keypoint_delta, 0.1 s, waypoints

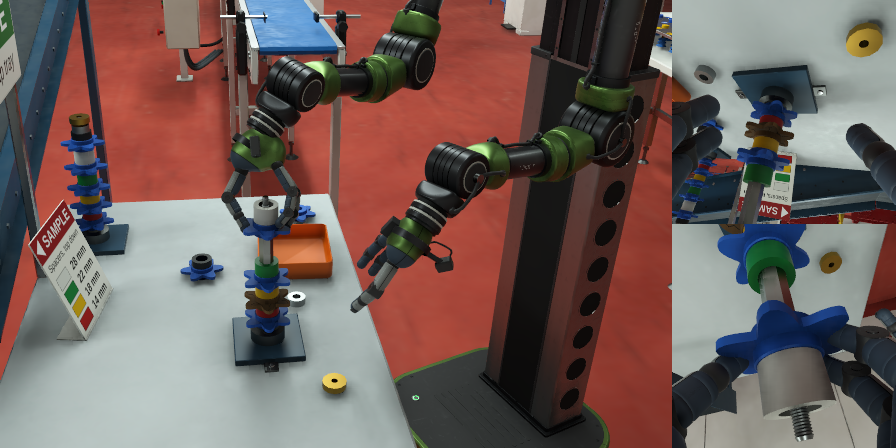R -101 570 1093, 11 82 -56, 99 -12 3, 45, tips 0 -31 145, 12 35 147, -12 26 146. L 64 646 1034, -53 82 21, -21 12 -97, 83, tips 0 51 145, 12 -50 147, -12 -49 147. Base. Camera 809, 1 46 89, 100 -3 0

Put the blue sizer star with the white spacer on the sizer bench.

R500465500515498501487502500t500517496i500482496m500493498 L500500501500499498500500498t500500500i500500500m500500500 B500500500
